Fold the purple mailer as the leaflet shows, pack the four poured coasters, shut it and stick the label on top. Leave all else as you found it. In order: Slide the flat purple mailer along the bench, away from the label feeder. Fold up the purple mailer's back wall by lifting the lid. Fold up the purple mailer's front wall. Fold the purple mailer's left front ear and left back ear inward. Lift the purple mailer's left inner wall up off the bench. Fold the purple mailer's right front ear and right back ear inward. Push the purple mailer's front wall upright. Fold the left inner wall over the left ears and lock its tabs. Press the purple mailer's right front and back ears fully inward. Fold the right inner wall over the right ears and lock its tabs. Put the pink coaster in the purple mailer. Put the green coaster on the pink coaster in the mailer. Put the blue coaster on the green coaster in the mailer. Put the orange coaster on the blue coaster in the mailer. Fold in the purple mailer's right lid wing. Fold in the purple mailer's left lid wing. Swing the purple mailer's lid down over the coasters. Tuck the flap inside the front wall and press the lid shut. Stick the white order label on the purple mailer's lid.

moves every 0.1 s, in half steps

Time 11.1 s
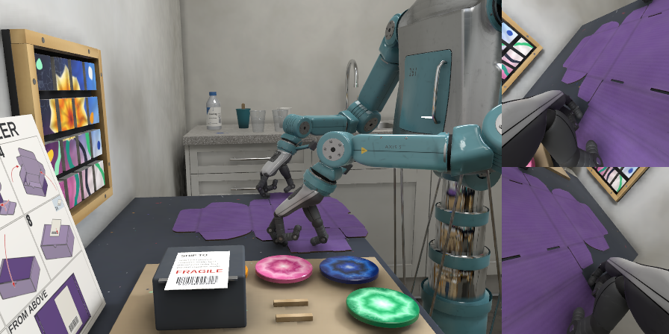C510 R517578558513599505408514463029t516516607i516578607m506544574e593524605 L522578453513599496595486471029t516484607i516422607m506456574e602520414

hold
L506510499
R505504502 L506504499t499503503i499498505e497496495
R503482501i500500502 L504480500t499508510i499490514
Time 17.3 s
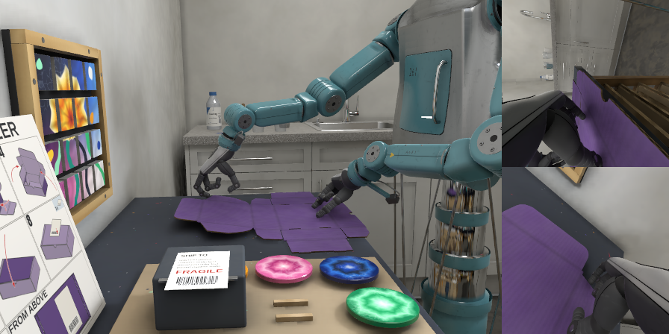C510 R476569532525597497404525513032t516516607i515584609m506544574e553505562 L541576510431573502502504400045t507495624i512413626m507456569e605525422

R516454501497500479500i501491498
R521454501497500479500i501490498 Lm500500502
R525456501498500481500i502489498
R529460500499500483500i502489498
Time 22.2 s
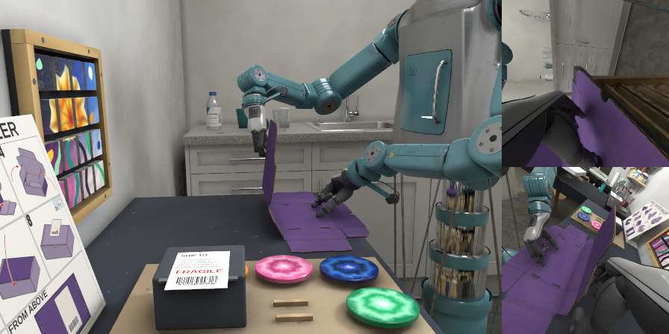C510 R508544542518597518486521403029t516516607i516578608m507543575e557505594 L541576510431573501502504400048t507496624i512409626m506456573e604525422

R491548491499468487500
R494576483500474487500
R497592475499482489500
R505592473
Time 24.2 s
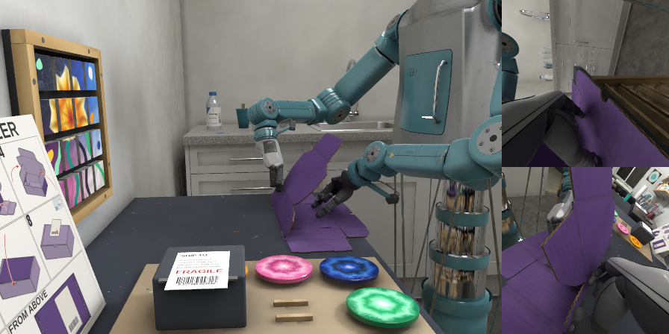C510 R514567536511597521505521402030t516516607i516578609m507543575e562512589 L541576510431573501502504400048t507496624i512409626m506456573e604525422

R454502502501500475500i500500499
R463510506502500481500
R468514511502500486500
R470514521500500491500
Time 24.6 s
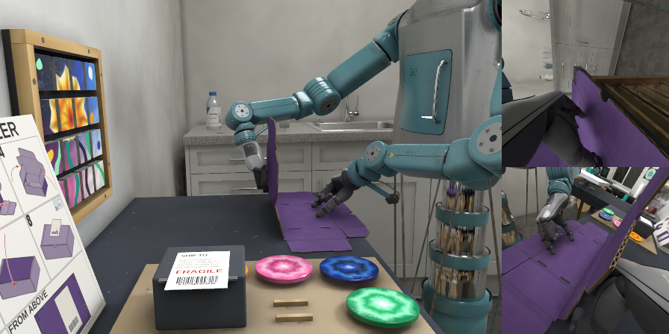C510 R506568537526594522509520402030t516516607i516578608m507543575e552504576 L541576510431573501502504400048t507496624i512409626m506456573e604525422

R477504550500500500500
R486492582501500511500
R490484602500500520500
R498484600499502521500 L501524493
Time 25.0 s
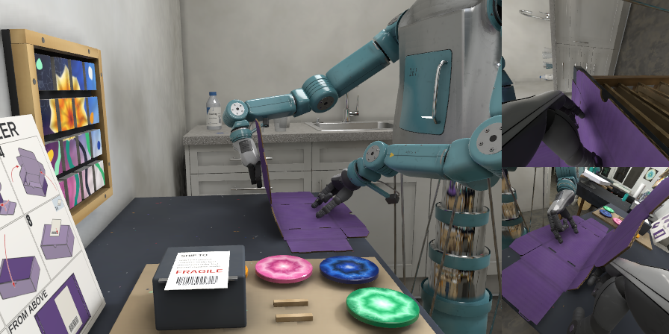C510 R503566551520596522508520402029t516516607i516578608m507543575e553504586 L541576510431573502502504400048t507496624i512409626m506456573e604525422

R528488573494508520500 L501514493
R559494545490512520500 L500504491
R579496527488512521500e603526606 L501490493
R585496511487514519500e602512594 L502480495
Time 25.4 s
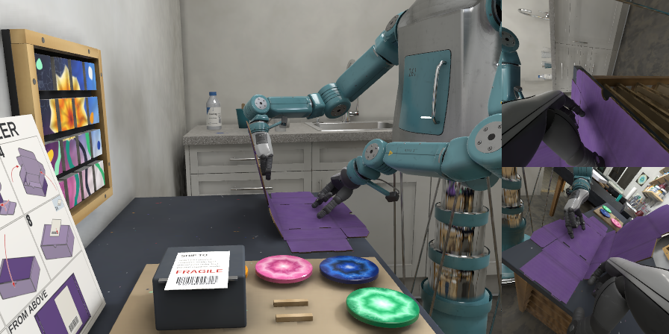C510 R512565563506599515498515401029t516516607i516578608m507543575e571510608 L541575509433574500502502400053t511499624i514406626m506456573e603524421

R567498502491510513500 L501478497t504502500
R532500498 Lt501502500i500498500m500500502
Lt500502500
hold
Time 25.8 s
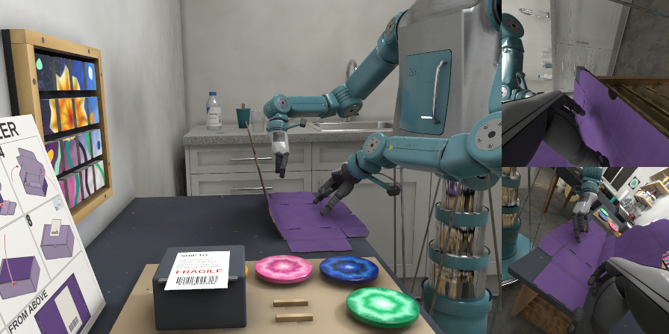C510 R521564563500599511493511401029t516516607i516578608m507543575e581510616 L541572508433574500502502400056t515502624i515404626m506456574e603524420

R499500498 L500500500
hold
hold
hold
hold
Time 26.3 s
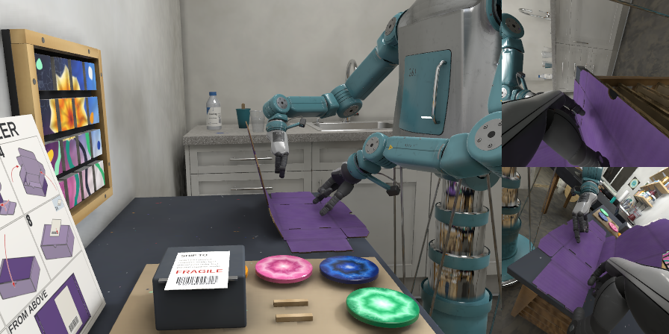C510 R521564563501599511493511401029t516516607i516578608m507543575e580510616 L541572508433574500502502400057t515502624i515404626m506456575e603524420

R501500484498500501500t499497503i499502503 L503480496504496498500t500497500i500502500
R504500467497498504500t499492510i499508511 L506464493509490496500t500494499i500507498
R507498453496496506500t499489515i499512517 L510470489514482491500t500490494i500510493
R508498446496496506500t498485513i500511513 L513488485518476487500t500488487i500511488
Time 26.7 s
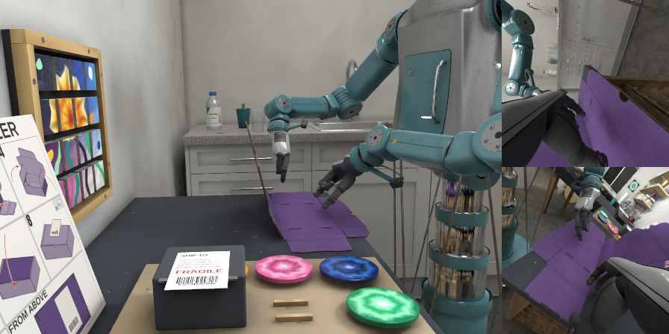C510 R521564557498600509494509401042t516509617i514587620m507543575e580512614 L542567507436577500509507401046t515496623i515412623m506456575e605524419

R509498438496496506500t502489508i501506506 L515496484521472484500t501489484i501511484
R508496437496496506500t502495502i501504501 L515500484521472484500t501492494i500504498m500500499e544512499
R507496435494496507500t501498500 L517500483520472486500t500488498i501512495m500500497e545512501
R509498434494496507500t499499500 L517500483520472486500t499499498i500501498m499500500
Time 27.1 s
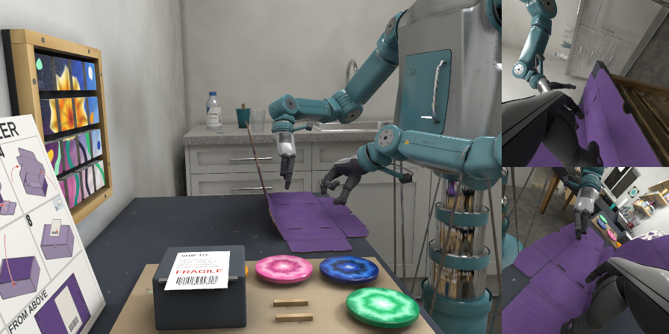C510 R523563544494600506497506400055t517499624i515595625m507543575e579515609 L546567504445584500530520407028t516482612i515423614m506456573e615527419

R510498436497496508500 L517500483520472486500t500493496i501508495m500500499
R508496437497494508500 L514500482520472486500t502484491i503514491m500500497
R507496435494494507500 L515500484520472486500t500504498i500496498m500500501
R507498435494496507500 L515500484521472484500
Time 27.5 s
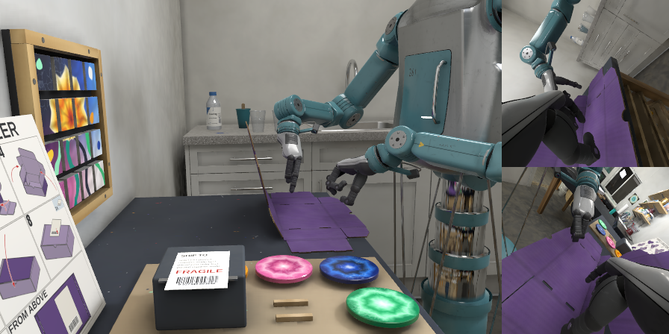C510 R524563530488599503500503400057t515497625i515595625m507543575e577519602 L550567500454589502551528419011t517472605i518434605m506456571e625529420

R508500437496496506500 L515498484521472484500m500500502
R507504439497496508500 L517498483520472486500t500505500m500500501
R500524453497496508500 L516500482520472486500
R494542469500498509500 L516500482520472486500
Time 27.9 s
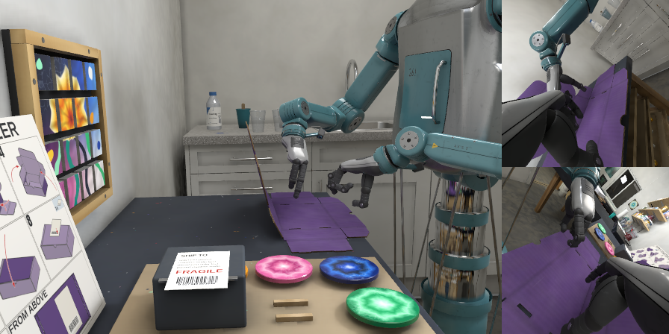C510 R525564517483598500503501400057t515498625i515595625m507543575e576522594 L553567497464593508570533436029t516484607i516422608m506457574e635530422

R493548486501500506500 L517504483520472486500
R494542496500500504500 L519510484518474487500
R496534500 L522526490513482490500
R498528501501500502500 L523540493508490494500
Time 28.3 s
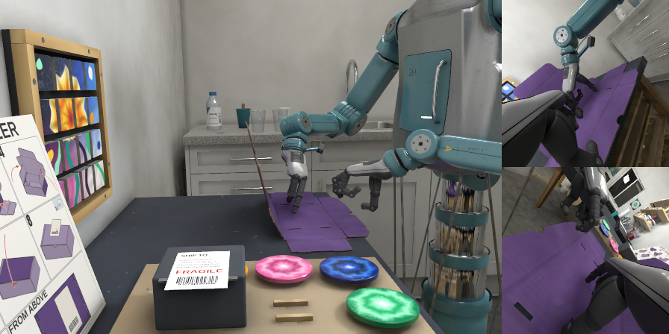C510 R524573515479598501503501400057t515498625i515595625m507543575e578523591 L558569494471595514582533454029t516484607i516422608m506457574e644530426

R500524500 L516532497
R501524502
R502524504
Rt500501500
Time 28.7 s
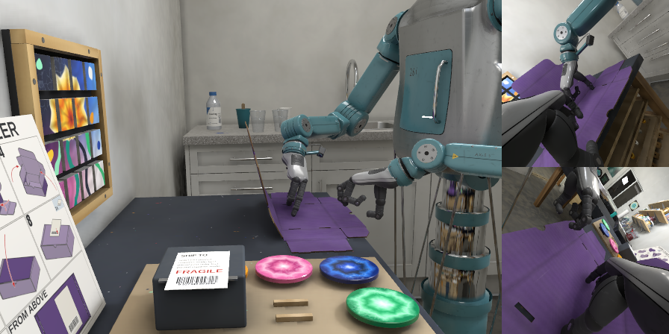C510 R524574515478598499503500400057t515497624i514594625m507543575e578524591 L560573493471595515584533456029t516484607i516422608m506457574e647530427

Ri501502500
Ri501503500
Rt500502500
hold
Rt501502500i502503500
Ri502504500 L495500498
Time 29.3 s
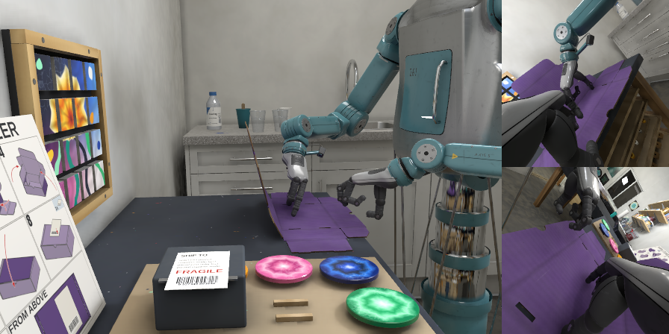C510 R524574515478598499503500400057t515497624i514595626m507543575e578524591 L560573494471595515583533456029t516484607i516422608m506457574e647530427

hold
Rt501502501
hold
Ri502504499
Rt501502500 L497510499
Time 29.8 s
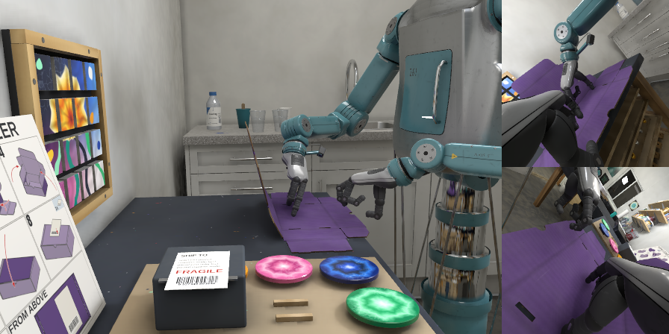C510 R524574515478598499503500400057t515497625i515595626m507543575e578524591 L559573493471595515583533456029t516484607i516422608m506457574e647530427

Rt500505500i501499500m500500499 L497522499501500502500
Rt501511501i501492501m500500497 L496530500502500504500
Rt501512501i501490501 L496534500504500505500
Rt501509501i501493501m500500497 L496526500
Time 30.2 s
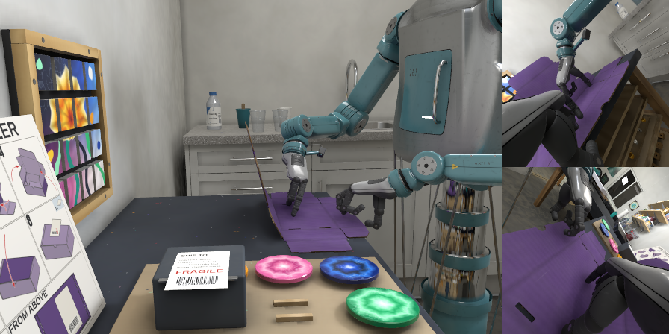C510 R524574515478598499503500400056t514498624i514594625m507543572e578524591 L559580493469594517583535456029t516484607i516422608m506457574e648530428

Rt501507501i501495501m500500497 L497512499501500502500
Rt501504501i501497501m500500497 L493502499
Rt501503501i501498501m500500497 L484502499
Ri501499500 L478502499
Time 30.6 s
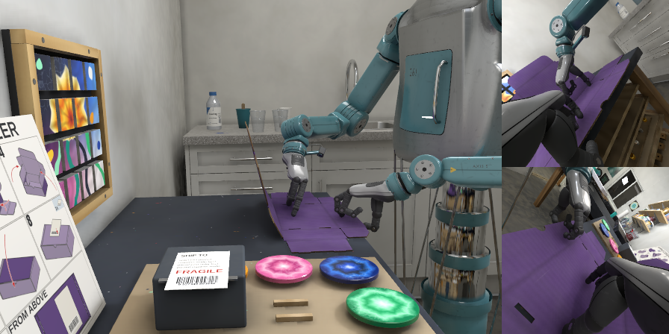C510 R524574515478598499503500400055t514499625i514593626m507544568e578524591 L557580493468593517582536456029t516484607i516422608m506457574e647530429

Rt501502500i501500500m500500501 L478500499
L480490500498500496500
Rt501501500m500500502 L485476501497500493500
Ri501500500m500500502 L484464499493500486500
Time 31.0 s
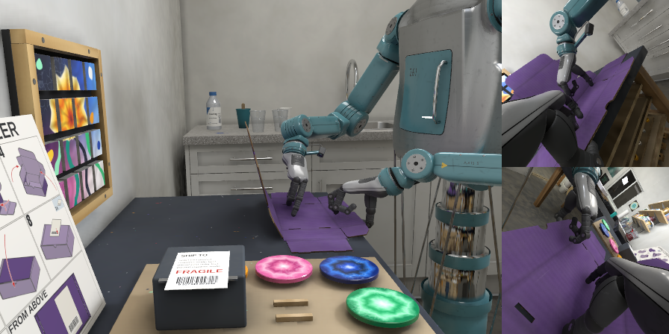C510 R524574515478598499503500400055t514499624i514594625m507543570e578524591 L554577493472595515584532456030t516485607i516422608m506457574e643531428

L476456500489500476500
Ri501501500m500500502 L462452500486500476500
Rt501500500 L453454502490500483500t499498499
L444462502496500491500
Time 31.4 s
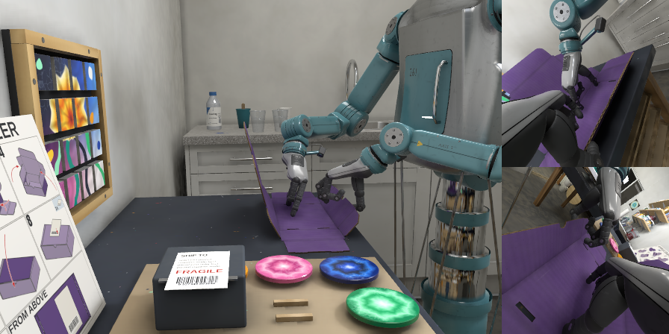C510 R523574515478598500503500400055t514499624i513594625m507543572e578524591 L548569493485599507587517454031t516485608i516422608m506457574e630532428

L438474500
L436488499499500498500t499497499
L437502498
Rm500500501 L446510499t499497499
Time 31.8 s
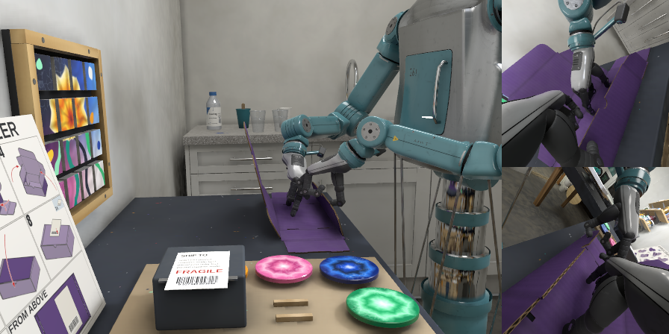C510 R523574515478598500503500400055t514499624i513594625m507543572e578524591 L536567493486599507587515454030t517485607i516422608m506457574e618532430

L457514498
L469512499t498498498
hold
L493506499
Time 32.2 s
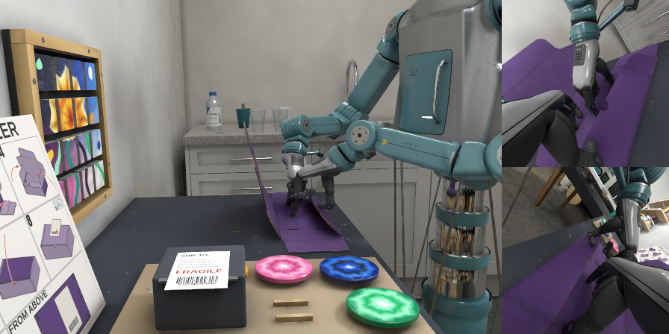C510 R523574515478598500503500400055t514499624i513594625m507543573e578524591 L532569493486599507587515454028t516483606i516422608m506457574e614531431

hold
L495504498
L493504499t498500500
L506498499t498501500
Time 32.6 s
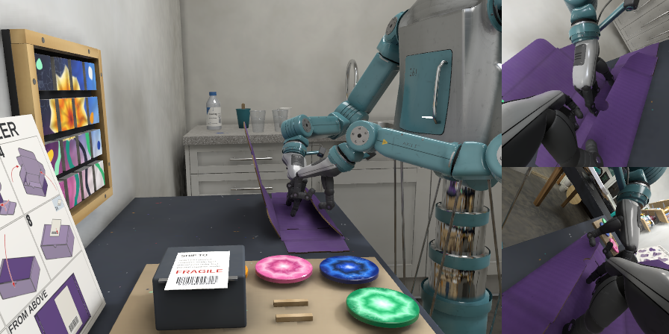C510 R523574515478598500503500400055t514499624i513594625m507543573e578524591 L532569493486599507587516454028t516483606i516422608m506457574e614531431

L529488500e520500486
L548488499
L555494500t499501500
L552504502
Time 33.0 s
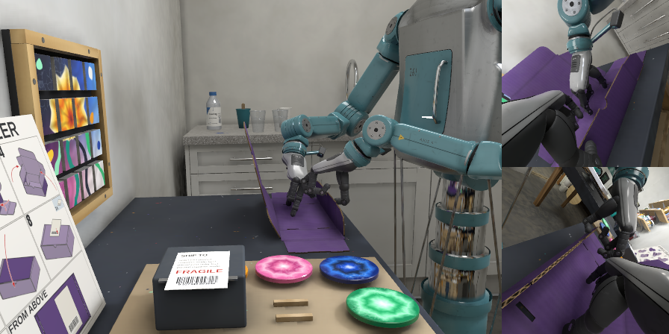C510 R523574515478598500503500400055t514499624i513594625m507543573e578524591 L542566493486599507587516454029t514483607i516422608m506457574e620532429

L542510500t500501500
L536502496t501501500
L534480488
L527462476505496497500t501500500
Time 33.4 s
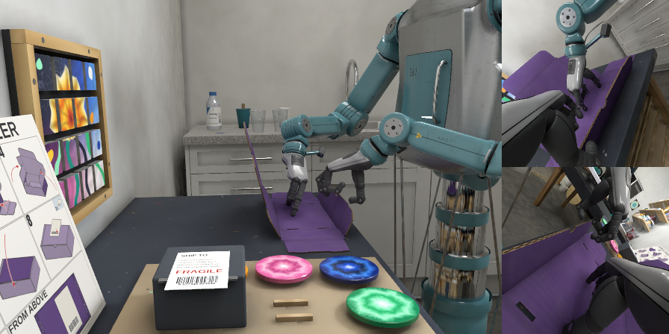C510 R523574515478598500503500400055t514499624i513594625m507543573e578524591 L550564491486599507587516454029t515484607i516422608m506457574e628532426

L512458464513488494500t501500500
L497468457521480492500
L488484459524474491500
L480494463526472490500
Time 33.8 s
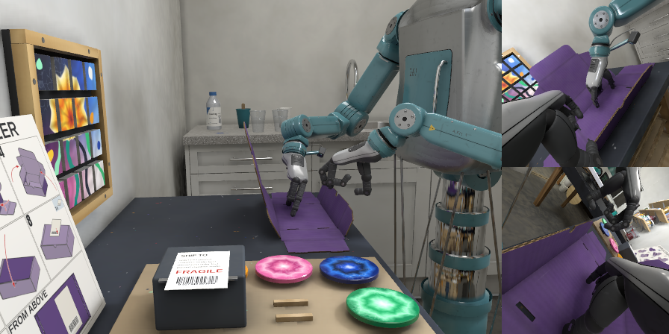C510 R523574515478598500503500400055t514499624i513594625m507543573e578524591 L550558483489597521594517471029t516484607i516422608m506457574e632530421

L479500464526472490500
L479502464524472491500
L480502463525472493500
L479500464527472492500
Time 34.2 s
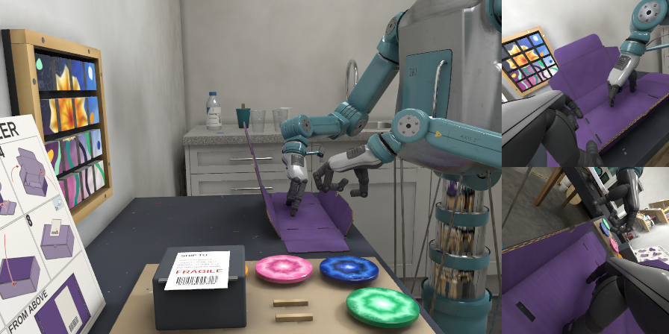C510 R523574515478598500503500400055t514499624i513594625m507543573e578524591 L546558476490592537599514494029t516484607i516422608m506457574e636529421

L480502463526474490500
L479500466526474490500
L481502465524472491500
L481502465525472493500
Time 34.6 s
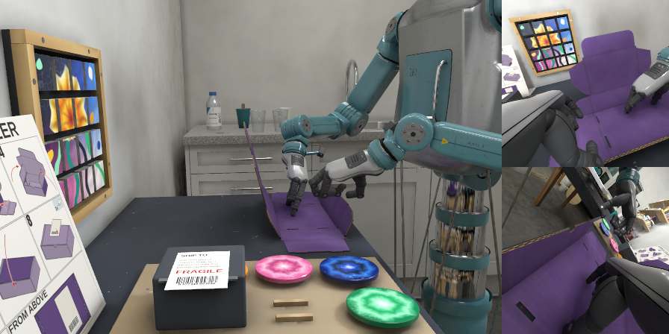C510 R523574515478598500503500400055t514499624i513594625m507543573e578524591 L542558469487585551599506515029t516484607i516422608m506457574e639529421

L481502465525474493500
L485502474521480492500
L491500486
L496500497502496499500
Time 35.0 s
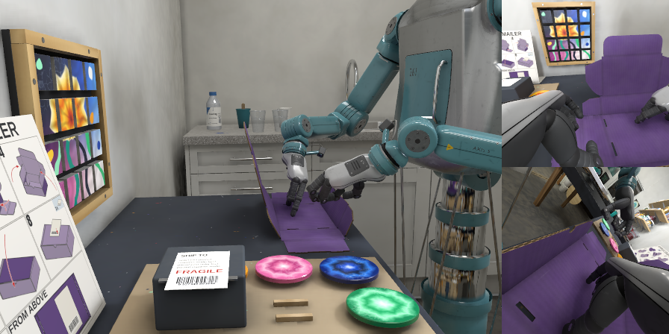C510 R523574515478598500503500400055t514499624i513594625m507543573e578524591 L539557465484579559596500527029t516484607i516422608m506457574e640529422

hold
L498502501
Lt500501501i500498501m500500501
Lt501509509i500487505m499497511
Lt502525512i501467505m498473534
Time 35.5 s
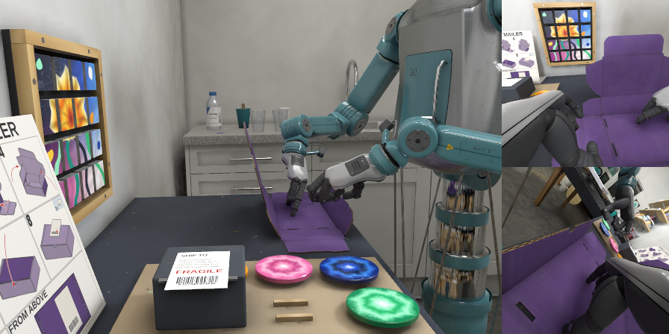C510 R523574515478598500503500400055t514499624i513594625m507543573e578524591 L539557465483579559596500527034t516486610i516418610m506456577e640529422

Lt500539506i504458500m498435538
Lt498542491i505464494m499421520
Lt497528488i504480493m500443501
Lt499514490m500473493
